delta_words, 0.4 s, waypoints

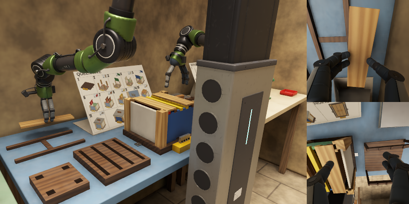R 121 241 1117, 0 100 -2, 73 1 68, 118, tips 0 -68 146, 12 67 147, -12 67 147. L -443 368 935, 2 100 -3, -59 3 81, 39, tips 0 29 145, 12 -26 146, -12 -26 146. Base. Camera 455, 1 29 96, 100 -3 0

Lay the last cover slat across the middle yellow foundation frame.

R right 0 close 1 L right 129 up 87 near 37 tipnear 1 cw 25 tipright 1 close 15t500492498i500508498m500508498 B500500500
